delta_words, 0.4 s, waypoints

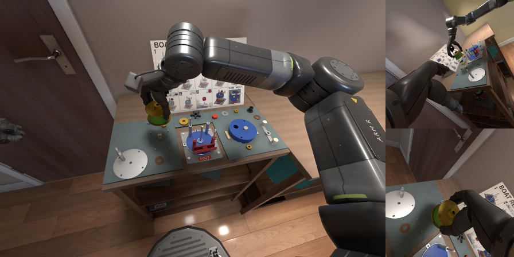R -98 297 330, 0 100 1, -74 0 68, 63, tips 15 7 124, 24 87 125, 6 85 125, -10 43 56, -22 42 51. L -404 274 145, 40 86 31, -68 50 -53, 96, tips 15 12 123, 21 -106 124, 4 -106 125, -13 -107 122, -28 -104 102. Base. Head -13 40. Camera 460, 3 76 65, 100 -4 0

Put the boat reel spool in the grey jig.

R right 102 up 22 near 11 tipnear 1 ccw 27 close 15t500511500i500495500m500493499r500500500l500500500 L right 0 tipaway 0 B500500500 E499500
